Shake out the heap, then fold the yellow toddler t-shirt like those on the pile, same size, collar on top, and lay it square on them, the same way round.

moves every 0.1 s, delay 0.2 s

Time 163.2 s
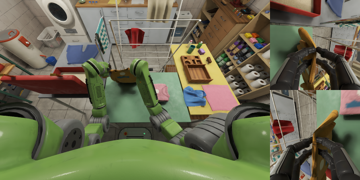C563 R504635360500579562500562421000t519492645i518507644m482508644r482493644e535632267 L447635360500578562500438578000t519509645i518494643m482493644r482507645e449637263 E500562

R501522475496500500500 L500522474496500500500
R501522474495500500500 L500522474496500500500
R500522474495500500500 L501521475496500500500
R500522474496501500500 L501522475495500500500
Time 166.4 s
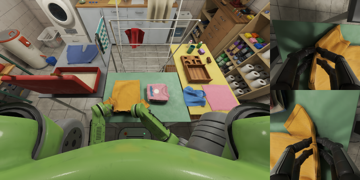C563 R504690298500597526500526403000t519492644i518507644m482508644r482493644e562640232 L447690298500597526500474597000t519509644i518494643m482493644r482507645e452634205 E500562

hold
hold
hold
R500499499 L500499498
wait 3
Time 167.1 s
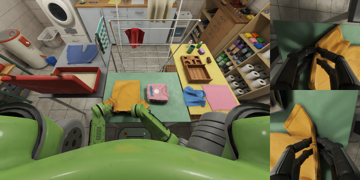C563 R504690298500597526500526403000t519492644i518507644m482508644r482493644e562640232 L447689298500597526500474597000t519509644i518494643m482493644r482507645e452634205 E500562

hold
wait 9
Rt500519490i500473484m500473484r500527484 L500500500499500500500t500481490i500526484m500527484r500472483
R500499499499500500500t500517491i500476486m500476486r500524486 Lt500483492i500523487m500524487r500475486
Rt500512494i500482491m500482491r500518491 L500499500499500500500t500488494i500517491m500518491r500482490
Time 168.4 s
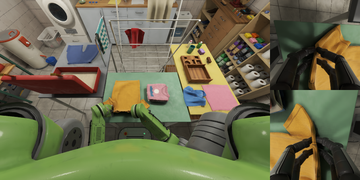C563 R504690298500597526500526403000t519492644i518507644m482508644r482493644e562640232 L447689298500597526500474597000t519509645i518494644m482493644r482507645e452634205 E500562

R500499500499500500500t500501499i500496498m500496498r500504498 L500499499499500500500t500498499i500502499m500503499r500496498
R500499499499500500500t500493502i500508502m500507502r500493502 L500499499499500500500t500506501i500491502m500492502r500507501
R500499499499500500500t500493502m500508502r500492502 L500499499498500500500t500506502i500490503m500491503r500508502
R500499499499500500500t500489502i500513502m500513502r500487502 L500499498t500510502i500486503m500486503r500512502
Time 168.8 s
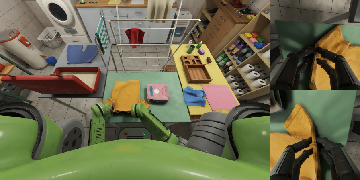C563 R504689297500597524500524403000t519491645i518507644m482508645r482492645e561640232 L447689297500597525500475597000t519510645i518493644m482493644r482509645e452635205 E500562

R500499499498500500500t500496501i500506501m500505501r500494501 Lt500504501i500494501m500494501r500506501
R500499498t500495500i500506500m500506500r500494500 L501499498499500500500t500506500i500494500m500494500r500506500
R500499497499500500500t500498500m500502500r500498500 L501499497498500500500t500502500i500498500m500499500r500502500
R500499495498500500500t500495500i500505500m500505500r500495500 L500499496498500500500t500505500i500495500m500495500r500505500
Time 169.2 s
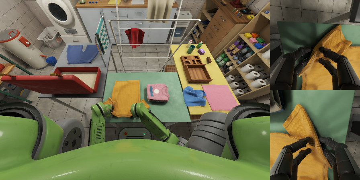C563 R504689297500598522500522402021t519481647i518518647m482518647r482481647e561640233 L447689297500597523500477597020t519518647i518482647m482481647r482518647e452635206 E500562

R500499494498500500500t500498500i500503500m500502500r500497500 L500499495498500500500t500502500i500498500m500498500r500502500
R500499494498500500500t500495500i500505500m500505500r500495500 L500499494498500500500t500505500i500495500m500495500r500505500
R501499494498500500500t500498500i500502500m500503500r500498500 L500498493498500500500t500502500i500498500m500498500r500502500
R501499493498500500500t500495500i500505500m500505500r500495500 L500498493498500500500t500505500i500495500m500495500r500505500
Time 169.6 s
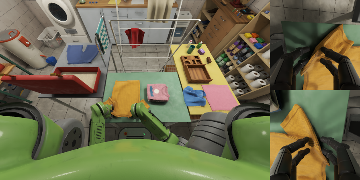C563 R503689295500598520500520402029t519477647i518523646m482522647r482477647e561640233 L447689295500598520500480598029t519523647i518478647m482478647r482522647e451635206 E500562

R500498492498500500500 L500498493498500500500
R500497492498500500500 L500497492498500500500
R500496491497500500500i500501500r500499500 L500496490497500500500
R501495490497500500500 L500495489497500500500
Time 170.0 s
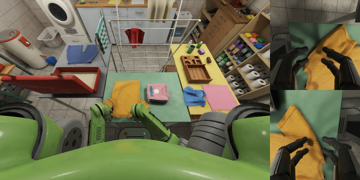C563 R504688292500599517500517401039t519472647i518528646m482527647r482473647e562639232 L447688292500599517500483599039t519528647i518473647m482473647r482527647e452634205 E500562

R502494490497500500500 L499494490497500500500
R502492491497500500500 L499493492497500500500e501501501
R502491494497500500500 L499492494496500500500e500504504
R504490498496500500500 L498490497496501501500
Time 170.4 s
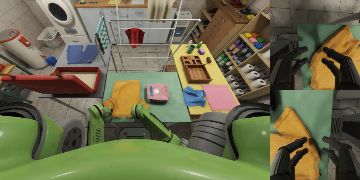C563 R504685287500599512500512401040t519472647i518528646m482528647r482472647e563638232 L447685287500599512500488599040t519528647i518472647m482472647r482528647e452632203 E500562

R506488500495500500500 L498487500495500500500
R507485501495500500500 L498485501495500500500
R509482502495500500500 L497483502495500500500
R511480502495500499500 L496480502495500500500
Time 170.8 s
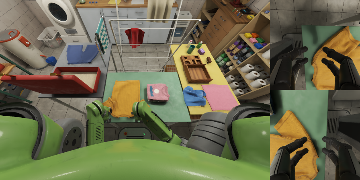C563 R506680286500600507500507400040t519472647i518528646m482528647r482472647e562637232 L446680286500600507500493600040t519528647i518472647m482472647r482528647e452633206 E500562

R511480502496500499500 L497480502495500500500
R507487502497500500500 L499487502
hold
hold
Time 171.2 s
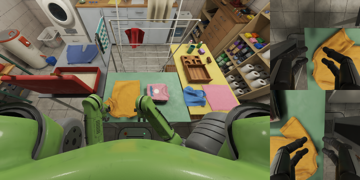C563 R510672287500600501500501400040t519472647i518528646m482528647r482472647e559633231 L445672287500600500500500600040t519528647i518472647m482472647r482528647e453633213 E500562

hold
R518497507500507499500e500495492 L511500504500507500500
R536494515500514500500t500501500i500499500m500499500r500501500 L523500509500513500500
R541493519500516500500 L528500511500515500500
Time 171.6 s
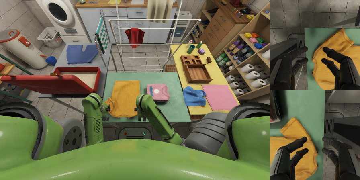C563 R511672287500600500499500400040t519472647i518528646m482528647r482472647e559633232 L445672287500600500501500600040t519528647i518472647m482472647r482528647e453632214 E500562

R540493520501516499500 L528500510500516500500
R539492519501516499500 L528499510500516499500
R537493519500516499500t500501500m500499500r500501500 L527499510500516499500
R535494520500516499500 L527500510500516499500
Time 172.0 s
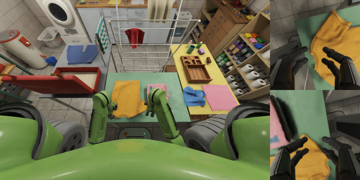C563 R529669296499600500475500403039t519473647i518527646m482527647r482473647e555631227 L457672292499600500525500597040t519528647i518472647m482472647r482528647e446634219 E500562

R533494520500517499500 L527500509500516499500
R532494521500517499500 L527499509500515499500
R528495519501515499500 L525499508500514499500
R517497512501509499500 L516499504501509499500
